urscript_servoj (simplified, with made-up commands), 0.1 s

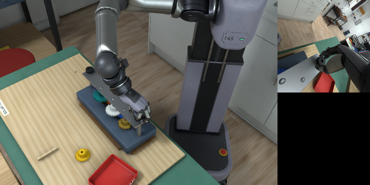R joints 145 80 28 96 -50 -63 -65, 446 -317 1012, 0 -1 -100, 42 91 -1, 23, tips 14 23 104, 21 58 106, 4 58 105, -8 36 47. Torso joints 816. Base. Camera 1004 -264 1730, -67 -6 -74, -10 99 1
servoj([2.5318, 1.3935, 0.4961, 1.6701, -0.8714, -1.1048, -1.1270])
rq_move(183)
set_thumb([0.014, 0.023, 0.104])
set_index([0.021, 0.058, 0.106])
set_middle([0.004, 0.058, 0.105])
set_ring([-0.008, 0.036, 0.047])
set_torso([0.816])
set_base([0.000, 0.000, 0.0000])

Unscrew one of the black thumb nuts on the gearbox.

servoj([2.2555, 1.1244, 0.6049, 1.3894, -0.5809, -1.4145, -1.8005])
rq_move(230)
set_thumb([0.013, 0.033, 0.101])
set_index([0.019, 0.052, 0.104])
set_middle([0.005, 0.052, 0.103])
set_base([0.000, 0.000, -0.0004])
